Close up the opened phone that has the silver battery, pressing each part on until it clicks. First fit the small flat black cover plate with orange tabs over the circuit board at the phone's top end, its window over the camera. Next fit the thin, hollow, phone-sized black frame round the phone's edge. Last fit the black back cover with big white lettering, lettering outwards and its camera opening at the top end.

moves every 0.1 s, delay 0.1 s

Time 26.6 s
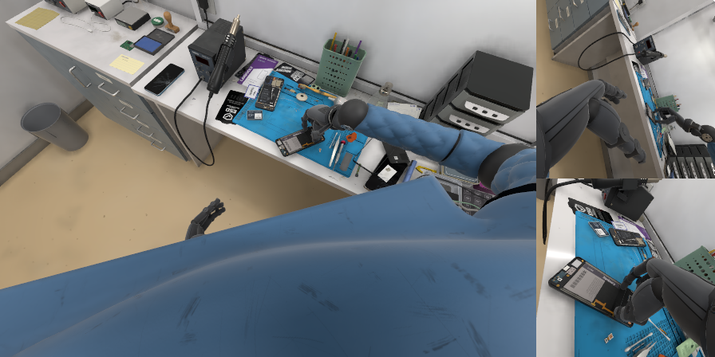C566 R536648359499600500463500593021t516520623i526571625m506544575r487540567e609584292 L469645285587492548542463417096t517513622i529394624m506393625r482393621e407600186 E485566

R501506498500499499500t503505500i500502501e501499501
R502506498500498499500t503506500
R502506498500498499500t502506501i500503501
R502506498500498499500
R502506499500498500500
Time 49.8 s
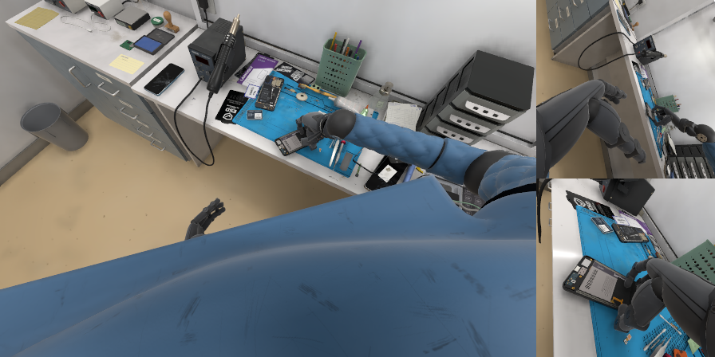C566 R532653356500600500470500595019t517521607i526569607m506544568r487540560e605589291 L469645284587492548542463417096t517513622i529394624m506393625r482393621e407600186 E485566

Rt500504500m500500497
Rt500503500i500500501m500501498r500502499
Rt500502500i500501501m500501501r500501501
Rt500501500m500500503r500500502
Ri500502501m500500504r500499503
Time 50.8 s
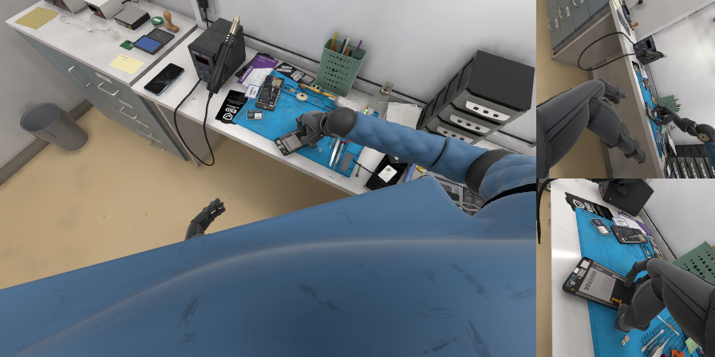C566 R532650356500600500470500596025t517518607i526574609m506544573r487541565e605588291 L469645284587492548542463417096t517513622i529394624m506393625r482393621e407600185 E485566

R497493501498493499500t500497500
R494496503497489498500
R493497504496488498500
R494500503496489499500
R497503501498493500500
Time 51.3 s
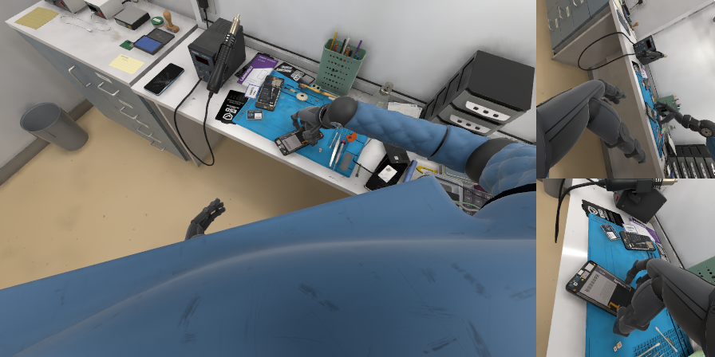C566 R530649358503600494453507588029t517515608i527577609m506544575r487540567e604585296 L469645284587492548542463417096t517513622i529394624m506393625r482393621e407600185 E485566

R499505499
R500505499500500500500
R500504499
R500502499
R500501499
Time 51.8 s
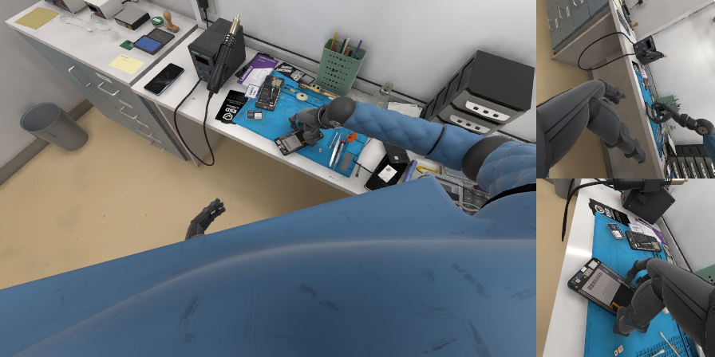C566 R529652358503600494452507588029t517515608i527577609m506544575r487540567e603585296 L469645284587492548542463417096t517513622i529394624m506393625r482393621e407600185 E485566

R501500498
R501500497
R501500497
R502500497
R502500496
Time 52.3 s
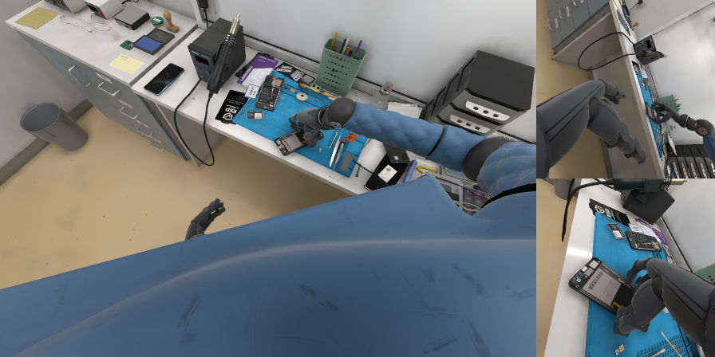C566 R530652357503600494452507588029t517515608i527577609m506544575r487540567e604585296 L469645284587492548542463417096t517513622i529394624m506393625r482393621e407600185 E485566

hold
R501500498
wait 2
R500499499
R500499500
R501497502502502500500
R503496502504505501500i500501500
R505497502504506502500
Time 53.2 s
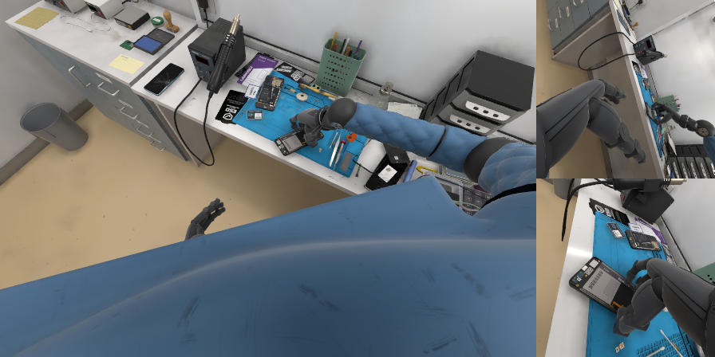C566 R530651357503600496454505589029t517515608i527577609m506544575r487540567e604586295 L469645284587492548542463417096t517513622i529394624m506393625r482393621e407600186 E485566

R504498502504505502500
R502501501503503501500
R500503500501502501500i500499500
R500503499
R500502499500500500500
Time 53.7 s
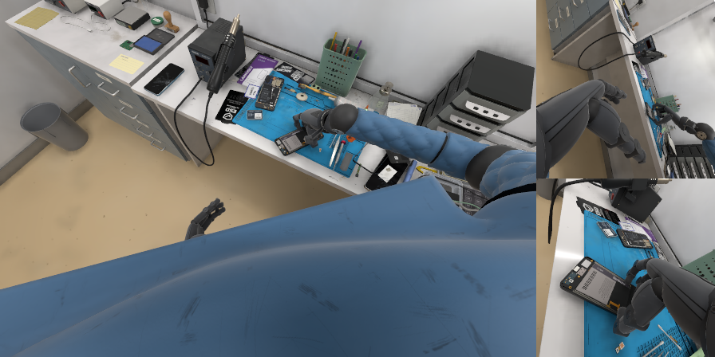C566 R532652358500600500461500592029t517515608i527578609m506544575r487540567e605587293 L469645284587492548542463417096t517513622i529394624m506393625r482393621e407600185 E485566

hold
hold
R501502499
hold
hold
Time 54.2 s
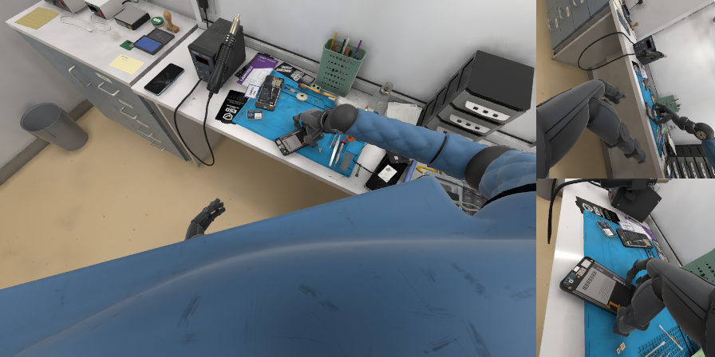C566 R532652358500600500461500592029t517515608i527577609m506544575r487540567e605587293 L469645284587492548542463417096t517513622i529394624m506393625r482393621e407600186 E485566

R501503498
hold
R501503497i500501500
Rt500499501
hold
R501503498i500500501
hold
hold
Rt500505500i499495500
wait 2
Rt500499500i500499500
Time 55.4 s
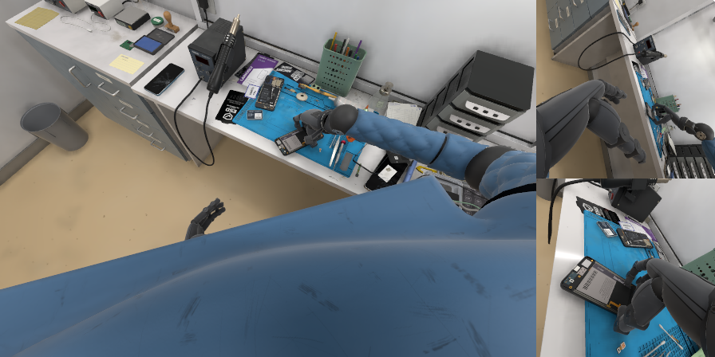C566 R532652358500600500460500592023t517519607i526573609m506544575r487540567e605587293 L469645284587492548542463417096t517513622i529394624m506393625r482393621e407600186 E485566

Rt500501500i500498500m500500499r500500499
Rt501503500i500496499m500500497r500500497
hold
Rt501504500i500495499m500500497r500500497
Rt500503500m500500497r500500497
Rm500500497r500500497
hold
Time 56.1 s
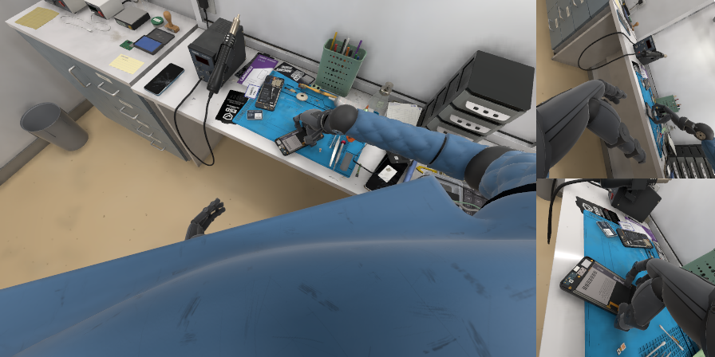C566 R531652358500600500461500592019t518523607i526572608m506544570r487540562e605587293 L469645284587492548542463417096t517513622i529394624m506393625r482393621e407600186 E485566

Rt500502500i500495499m500500497r500500497
Rm500500497
Rm500500497r500501497
Ri500495499m500500497
R502500497t500500501i500496500m500500499
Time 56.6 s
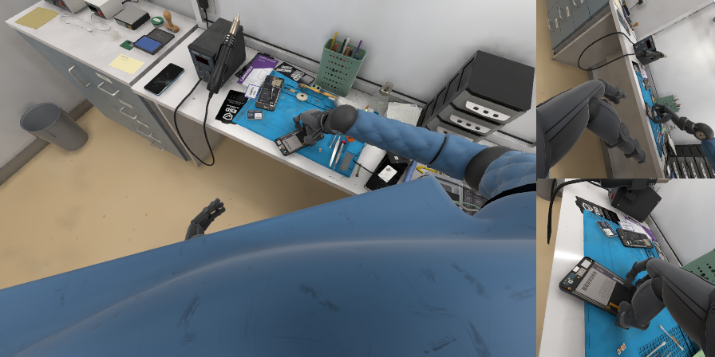C566 R532652358500600500461500592017t518525606i526571608m506544566r487541558e605587292 L469645284587492548542463417096t517513622i529394624m506393625r482393621e407600185 E485566

R502498497t500496501i500501500m500500503r500499503
R501495498499499499500t500492502i501506501m500499507r500499505
R499493499498498499500t500491501i501508500m500500509r500499506
R498493499496497498500r500500506
R498496499496497498500i500503500
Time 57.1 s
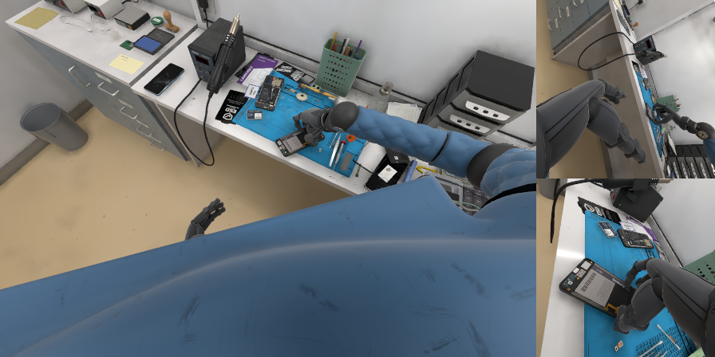C566 R532651358502600496458504591027t518516608i527577609m506544574r487540564e605586294 L469645284587492548542463417096t517513622i529394624m506393625r482393621e407600185 E485566

R498498500497498499500r500500503
R499501499
R499502499
R500503499
R501502499
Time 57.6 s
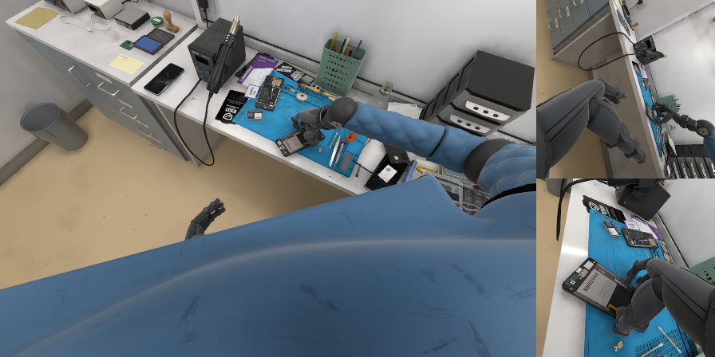C566 R531652358503600494457507590029t518515608i527578609m506544575r487540567e604586295 L469645284587492548542463417096t517513622i529394624m506393625r482393621e407600185 E485566

R501500498
R502500496
R502500496
R502500496e503497501
R502500496i500501501
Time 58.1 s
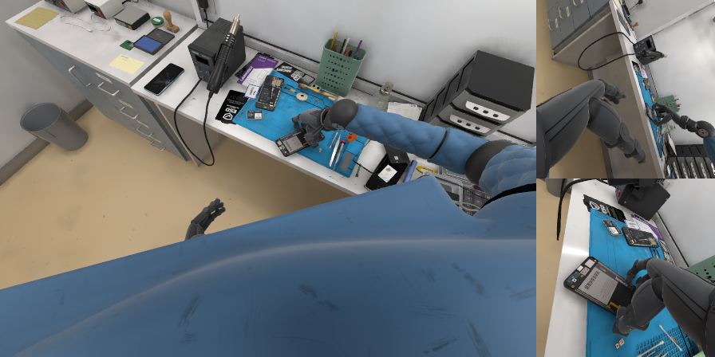C566 R532652357503600494457507590029t518515608i527578608m506544575r487540567e605585295 L469645284587492548542463417096t517513622i529394624m506393625r482393621e407600186 E485566

R502500496
R501500496
R501500497i500500501
hold
R501500498
hold
Ri500499501
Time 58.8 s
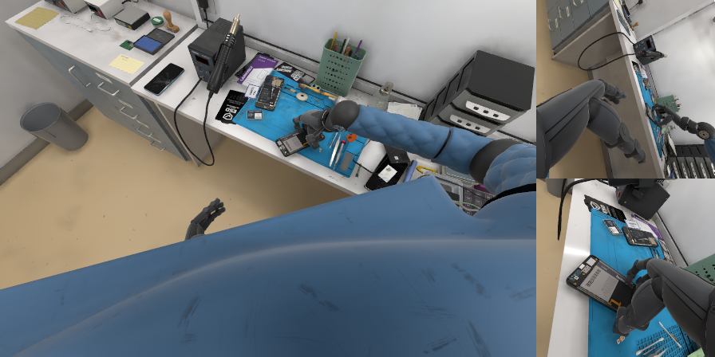C566 R532651356502600494457506590029t518515608i527578609m506544575r487540567e606585295 L469645284587492548542463417096t517513622i529394623m506393625r482393621e407600185 E485566

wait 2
R500498499t500505500i500495500
R501495500
R504494503502501500500i500500499
R507493507504503501500t499503500i500503500
R509495508504504502500
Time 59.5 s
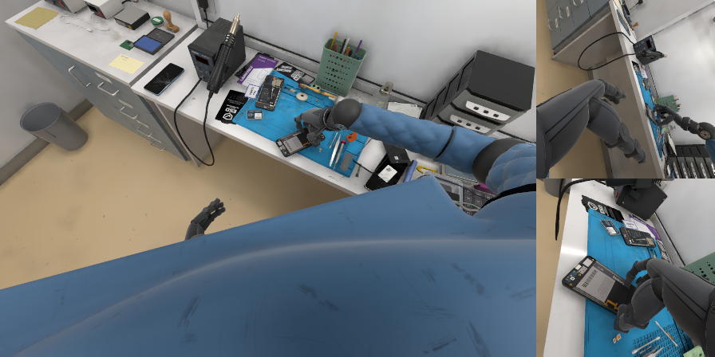C566 R534650357502600496459504591024t518520608i527577609m506544575r487540567e607584294 L469645284587492548542463417096t517513622i529394623m506393625r482393621e407600185 E485566

R509498507504504502500t500502500
R506502504t500498500i500500499
R502504501t501504498i500492497m500500499r500500499
R500504500t500499500i500498500m500500501r500501500
R500504499t500502500i499495501r500501500
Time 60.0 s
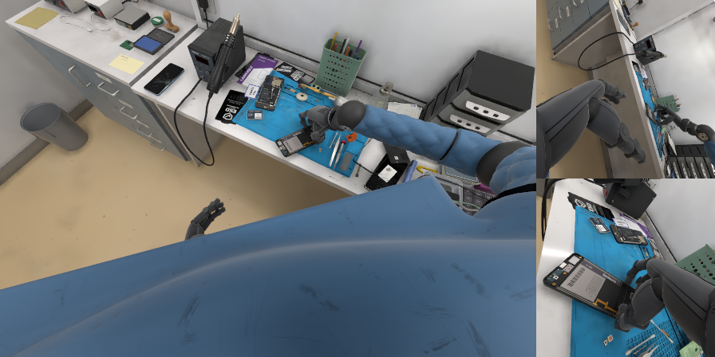C566 R536651360500600500462500592020t518523607i526573608m506544574r487540566e608584293 L469645284587492548542463417096t517513622i529394624m506393625r482393621e407600185 E485566

R499503499i500498501m500500501r500500501
R499502498t501509497i499489496m500500498r500500498
R500501498t502520493i498480491m500500497r500500497
R500501499t502522491i498479489m500500497
R500501499t499493503i500506504m500500501r500499502
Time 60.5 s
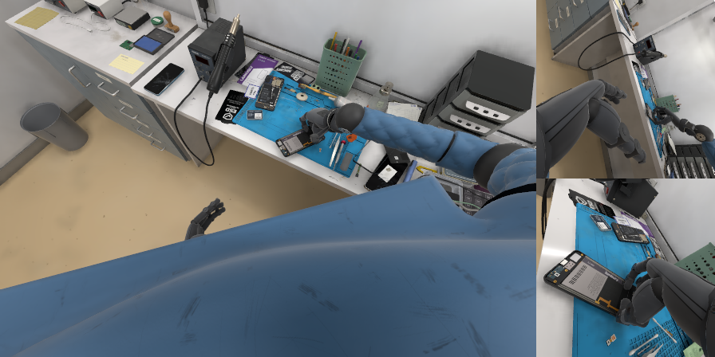C566 R536653360500600500462500592000t519540601i525554601m506544573r487541564e607585292 L469645284587492548542463417096t517513622i529394624m506393625r482393621e407600185 E485566

hold
R501501499t498481506
R501504498t499487503i500507502
R502506497t499490502i500505502
R502508497t500492502
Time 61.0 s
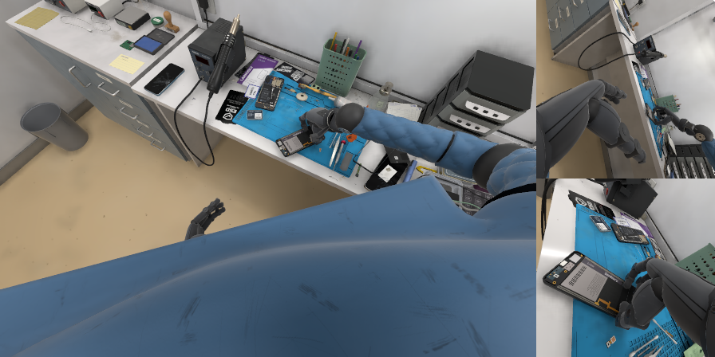C566 R536653360500600501462499592017t517523606i526568608m506544575r487540567e607585293 L469645284587492548542463417096t517513622i529394623m506393625r482393621e407600186 E485566

R502509496i500505502
R503510496t500498501i500500501r500501499
Rt501504500i500495499m500500497r500500497
R503510495t501510499i499491497
Rt501513498i499489496m500500497r500500497
R502509497t501509500i500495499m500500497r500500497
Rt500504502i500502502m500500497r500500497
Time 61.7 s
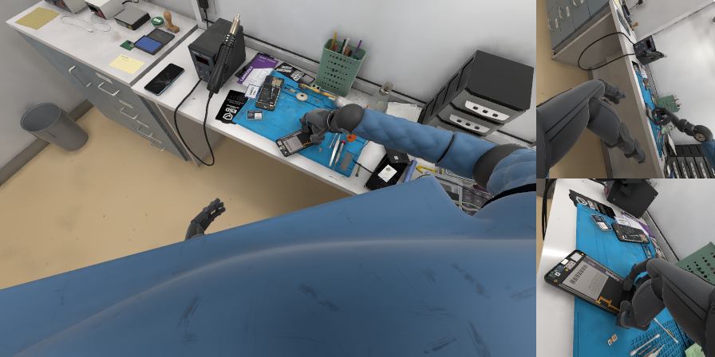C566 R536653360500600500462500592005t518530603i525559604m506544572r487540564e607586293 L469645285587492548542463417096t517513622i529394624m506393625r482393621e407600186 E485566

Rt500498503i501506503m500500497r500500497
Rt500495504i501508504m500500497r500500497
R501505498t500494504i501508504m500500497
R501503498t499493504r500501499
R502501497i500506503m500500501
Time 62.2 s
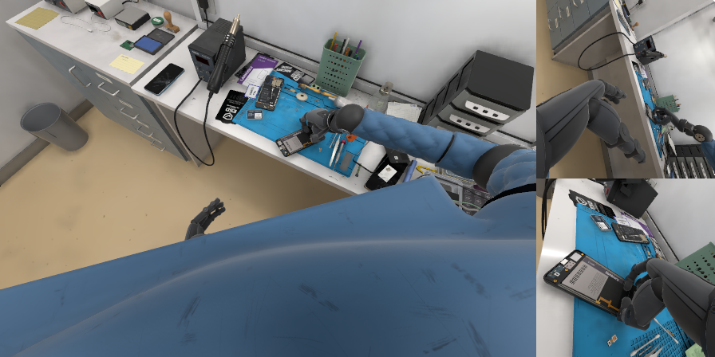C566 R536653360500600500462500592006t518531604i525563606m506544567r487540559e607585293 L469645285587492548542463417096t517513622i529394624m506393625r482393621e407600186 E485566

R502499497r500501502
R502497497m500500503
R501494498t500497501m500500503r500500503
R500490499m500500503
R500488500t500497501i500502501m500500505r500499505
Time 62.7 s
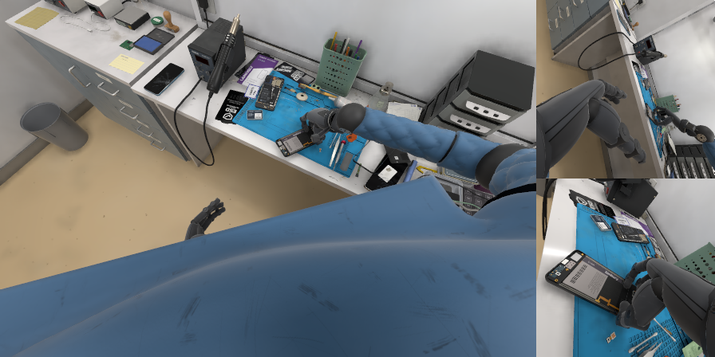C566 R537651359500600500462500592014t517525607i526568608m506544570r487541562e608584292 L469645284587492548542463417096t517513622i529394624m506393625r482393621e407600185 E485566

Rt500498500m500500505
R500497499
hold
hold
R501493498
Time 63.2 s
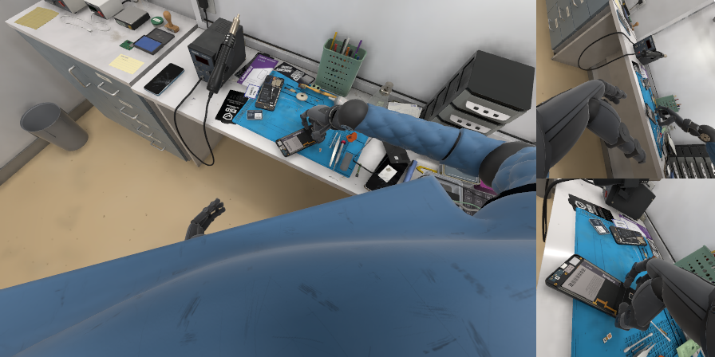C566 R537649359500600500462500592017t517523607i526570609m506544575r487540566e609584292 L469645284587492548542463417096t517513622i529394624m506393625r482393621e407600185 E485566

R503487495499498500500
R508486487498497499500
R513488479497496498500
R515491475497495499500
R514492477497495499500
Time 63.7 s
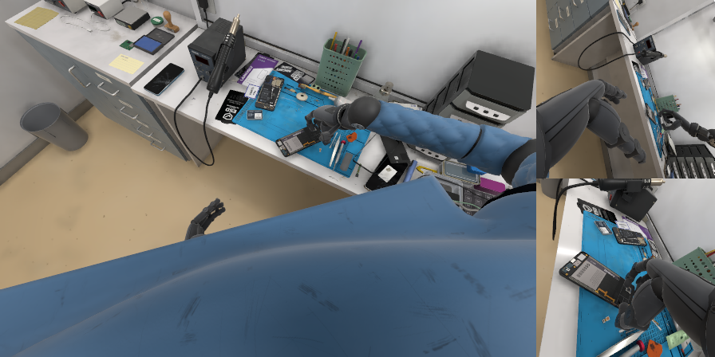C566 R543643350502600496456505589017t517523607i526570609m506544575r487540566e616577290 L469645284587492548542463417096t517513622i529394624m506393625r482393621e407600185 E485566

R511494482497497499500
R507496487498498499500
R503498493
hold
R500499499
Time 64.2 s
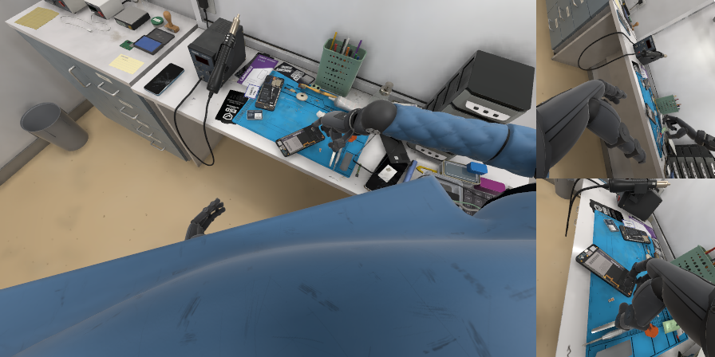C566 R545642346503600494453507588017t517523607i526570609m506544575r487540566e620573288 L469645284587492548542463417096t517513622i529394623m506393625r482393621e407600186 E485566

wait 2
Rt513507503i501508503m500500505r500500502
Rt535523502i503533508m500511531r500499516
Rt548543491i506558498m500554550r499525547
Rt539558475i506561485m500598528r494576546
Rt509561465i504537484m500598496r492598519
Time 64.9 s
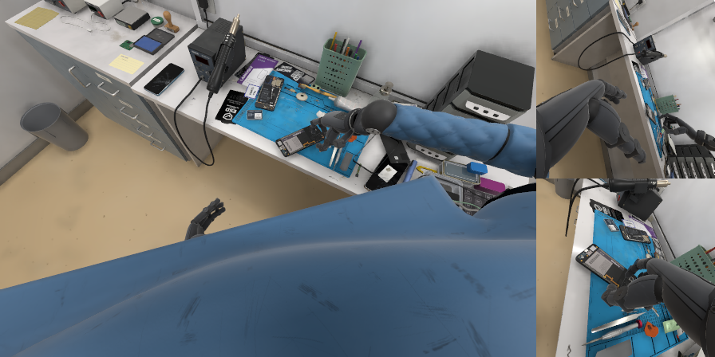C566 R545642346503600494453507588031t567560602i531623611m506590626r486561612e620573288 L469645284587492548542463417096t517513622i529394624m506393625r482393621e407600185 E485566

Ri502515489m500562476r492583485
Rt487522486i501506494m500514491r497533485
Rt492505499i500501500m500492506r499508494
Rt495494509i499490510m500449522r502479513
Rt490485515i498481516m500406498r507427511
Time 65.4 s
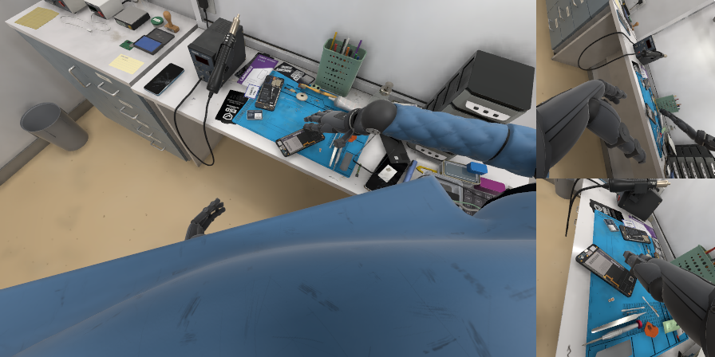C566 R545642346503600494453507588020t559600578i533638602m506634616r479635606e620573288 L469645284587492548542463417096t517513622i529394624m506393625r482393621e407600185 E485566

Rt482480516i497477516m500406458r508401475
Rt481483511i498484510m500439443r506423443
Rm500482459r502467445
Rt492494502i499493504m500498486
Rm500500493r500501493
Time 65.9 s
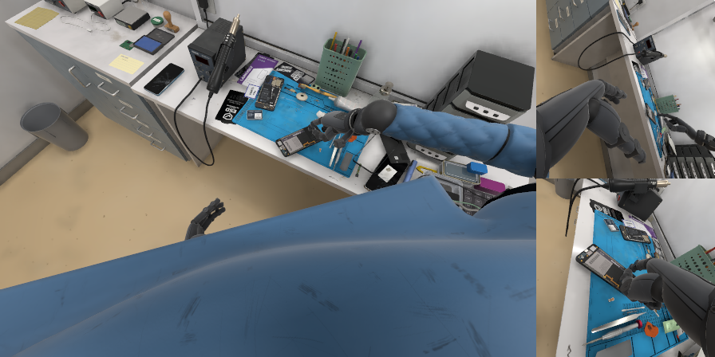C566 R545642346503600494453507588000t538579594i530614619m506540570r487537562e620573288 L469645284587492548542463417096t517513622i529394624m506393625r482393621e407600185 E485566

R500499499t498499499m500501495
R501502499498500499500t499499500
R503506498497500498500i500499500r500500499
R502507498496500498500
R502506499496500498500
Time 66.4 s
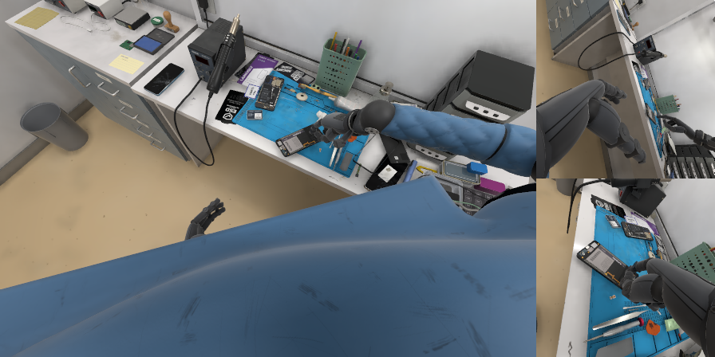C566 R546645345506599489454513588000t535577594i529610621m506541565r487537559e619574289 L469645284587492548542463417096t517513622i529394623m506393625r482393621e407600185 E485566

R501505499
R500504499
R500504499
R500502499
R500501499
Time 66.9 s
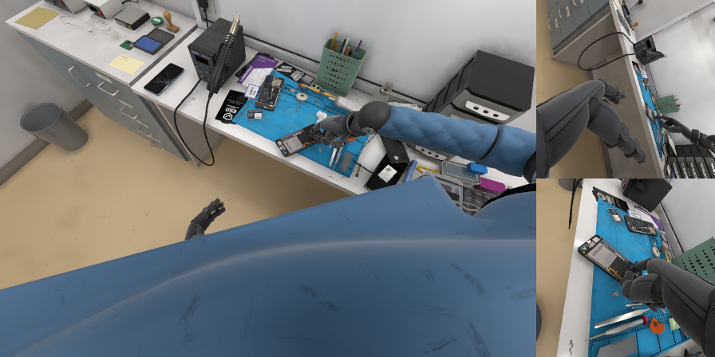C566 R547647345507599488454514588000t535577594i530610621m506541565r487537559e618575289 L469645284587492548542463417096t517513622i529394623m506393625r482393621e407600185 E485566

R500502499
R500503499
R500505499
R500507499e498501502
R500508498i500501500
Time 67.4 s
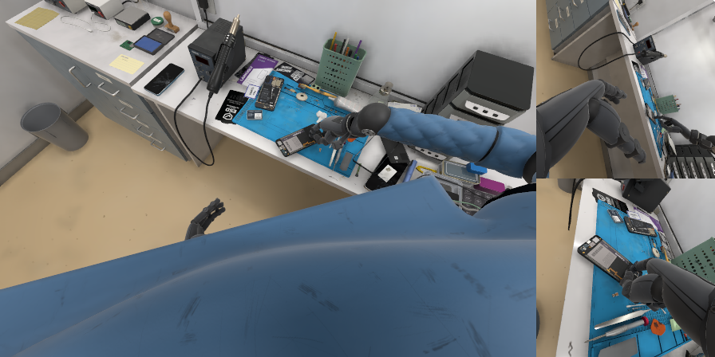C566 R546648346505599490453512588000t535577594i529609621m506541565r487537559e619575289 L468645284587492548542463417096t517513622i529394624m506393625r482393621e407600186 E485566

R501509498
R501510497i500502500
hold
Ri500502499
Ri500501499
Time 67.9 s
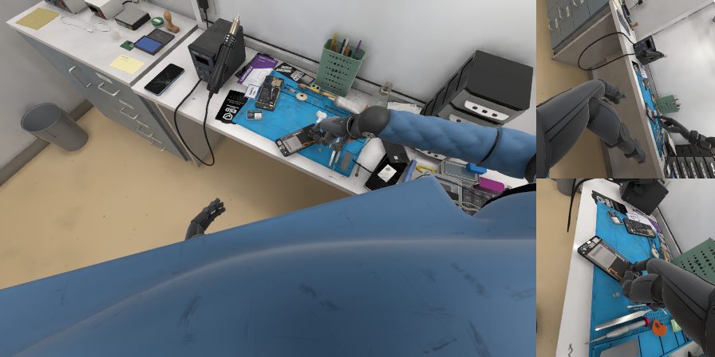C566 R546648346504600491453510588000t535577594i530611621m506541565r487537559e619575289 L468645285587492548542463417096t517513622i529394623m506393625r482393621e407600186 E485566

Ri500501499
Ri500499500
R501505498
R501502498i500498501
R501500498i500499501
R501498498i500498501
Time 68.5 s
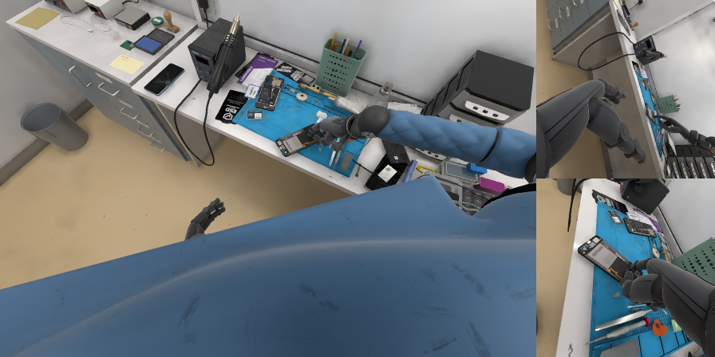C566 R546648346505599490453511588000t535577594i530613619m506541565r487537559e619575289 L468645285587492548542463417096t517513622i529394623m506393625r482393621e407600186 E485566

R501496498i500497502
R501494498i500495502
R501493499i500495502
R500492499500500500500i500498501
R496494496503500502500i500501500
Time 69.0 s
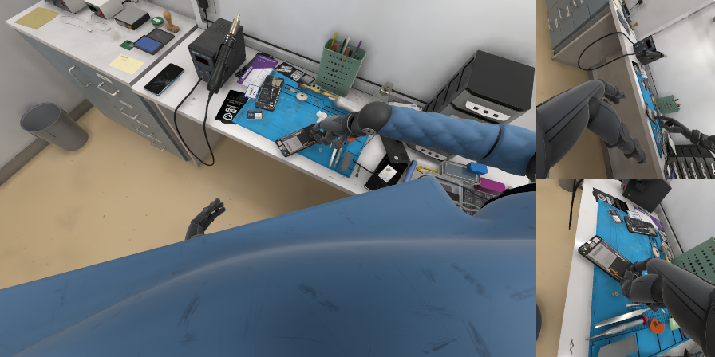C566 R547646345506599488454514588000t535577594i529609621m506541565r487537559e619574289 L469645284587492548542463417096t517513622i529394624m506393625r482393621e407600185 E485566

R492497491507500503500
R490500488508500504500
R489503488508500504500
R490506490507500504500
R492506492506500503500
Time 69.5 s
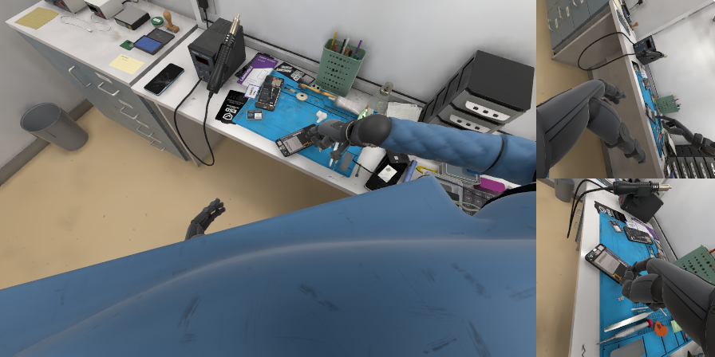C566 R542646341500600500453500588000t535577594i530610621m506541565r487537559e620577284 L469645284587492548542463417096t517513622i529394623m506393625r482393621e407600186 E485566

R495503496504500502500
R498501498
hold
hold
hold
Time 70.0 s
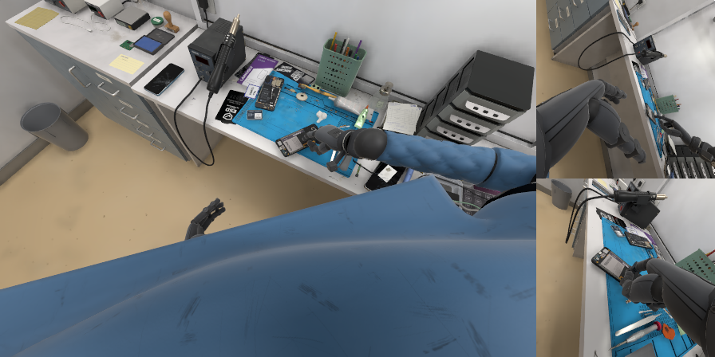C566 R540648340497600505453495588000t535577594i530610621m506541565r487537559e620579282 L469645284587492548542463417096t517513622i529394623m506393625r482393621e407600186 E485566

R500501499
R500503499
R500503499
R500502499
R500501499
R500501499
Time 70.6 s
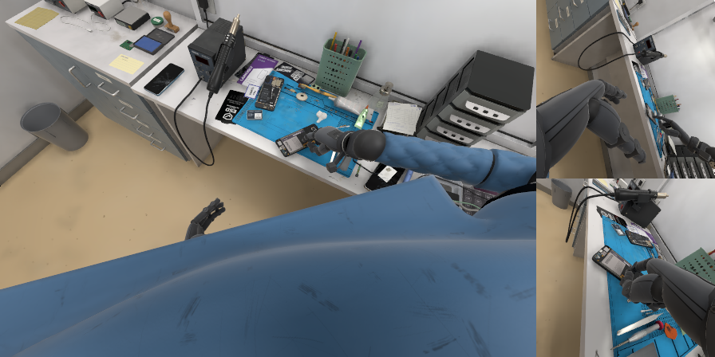C566 R540650340498600505453495588000t535577594i530610621m506541565r487537559e619580282 L469645284587492548542463417096t517513622i529394624m506393625r482393621e407600186 E485566

hold
Ri500501499
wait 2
R499499500i500499500
R499499501i500499500
R499499501
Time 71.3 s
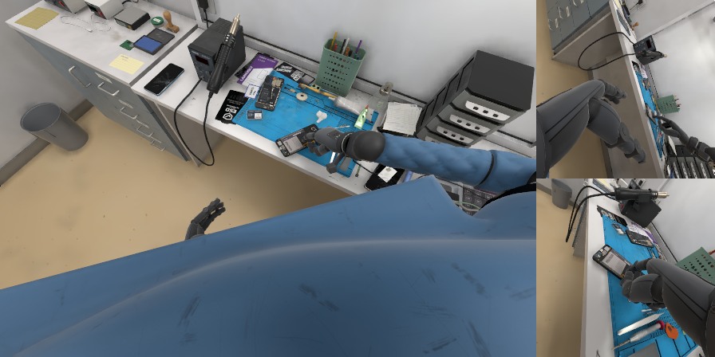C566 R540650340497600505453495588000t535577594i530610620m506541565r487537559e619580282 L469645284587492548542463417096t517513622i529394624m506393625r482393621e407600186 E485566

R498499501
R498499502i500499501
R498499502
R499499502
R499499502i500501500
